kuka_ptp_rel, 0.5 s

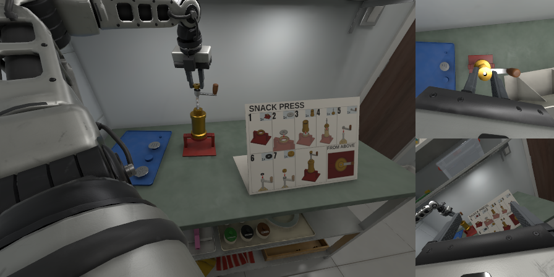R joints 55 45 -7 135 -106 68 40, 407 -124 1218, 68 73 -7, 68 -67 -31, 110. L joints -1 121 5 93 -72 77 44, 419 512 1075, 28 21 -94, 61 -79 0, 28. Torso joints 343. Base. Head 50 36. Camera 96 67 1232, 52 62 -59, 76 -64 0

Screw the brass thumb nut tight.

L: PTP_REL {A1 -1.36, A2 0.41, A3 0.54, A4 -1.33, A5 1.49, A6 0.58, A7 1.36}
L: GRIP(47.0)
